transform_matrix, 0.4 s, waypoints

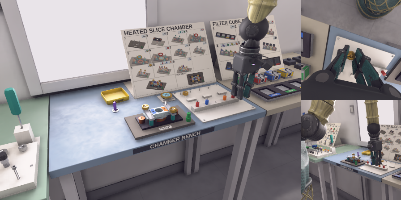R 365 -509 68, 0 -1 -100, 61 79 0, 20. Base. Camera 298 285 440, 44 -76 -48, -87 -49 -2
matrix: -0.793 0.609 0.004 0.365 0.609 0.793 -0.009 -0.509 -0.009 -0.004 -1.000 0.068; gripper: 0.020
base: 0.000 0.000 0.000

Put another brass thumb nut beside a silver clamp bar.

matrix: -0.999 -0.051 0.000 0.411 -0.051 0.999 -0.003 -0.475 0.000 -0.003 -1.000 0.083; gripper: 0.000
